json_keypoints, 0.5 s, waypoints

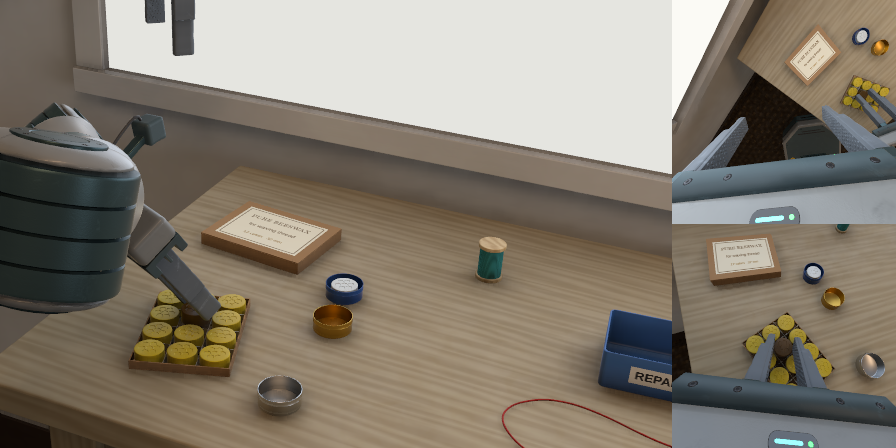R 631 -93 38, 54 18 -82, 31 -95 0, 31. L 676 178 262, 0 0 -100, 0 -100 0, 128. Camera 380 -1031 631, 36 81 -46, 92 -38 4
{"right": {"points": [565.9, -114.1, 136.3, 623.3, -68.6, 37.9, 639.0, -117.3, 37.9]}, "left": {"points": [676.2, 177.6, 381.6, 676.0, 103.7, 261.6, 675.9, 251.7, 261.7]}}

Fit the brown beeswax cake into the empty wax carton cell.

{"right": {"points": [566.0, -114.2, 127.9, 623.8, -70.2, 29.4, 638.7, -116.2, 29.4]}, "left": {"points": [676.0, 177.6, 381.6, 675.9, 103.6, 261.6, 675.8, 251.6, 261.7]}}
